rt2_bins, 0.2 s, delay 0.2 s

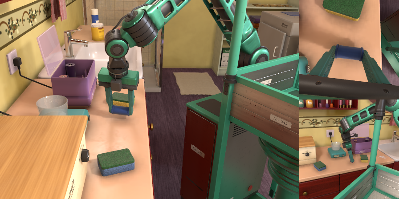R 334 530 40, 21 -15 -97, -68 -74 -4, 63. Camera -490 962 530, 75 -50 -43, -55 -83 2

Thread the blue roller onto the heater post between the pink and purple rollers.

0 127 127 124 128 128 128 137
